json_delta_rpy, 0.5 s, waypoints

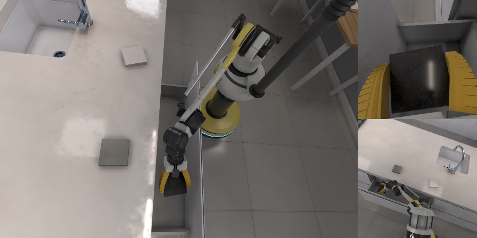R 420 707 271, -11 60 -79, 98 17 -1, 96. Camera 535 779 1127, -13 -43 -90, -99 -2 15

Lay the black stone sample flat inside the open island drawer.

{"arm": {"position": {"x": 2.5, "y": -7.3, "z": -103.9}, "rotation": {"roll": -1.4, "pitch": -0.7, "yaw": 0.0}, "grip": 0.73}}
